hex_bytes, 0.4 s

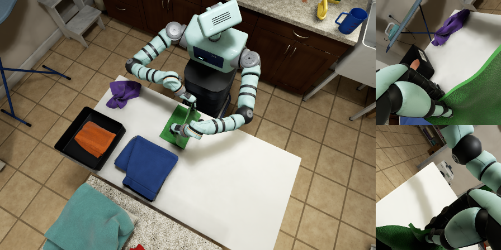R 33 1051 532, 11 97 -22, 88 -20 -44, 0, tips 12 33 105, 18 41 105, 3 40 104. L -51 1051 377, -9 99 -5, 89 6 -45, 0, tips 13 -34 106, 18 -45 106, 4 -43 106. Base. Camera 2014, 1 93 37, 100 -1 0

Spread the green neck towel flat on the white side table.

82E5E68FE75B80F820FFF80080080080080080080080080081F62C97C663801828FF1800800800800800800800800800800800800
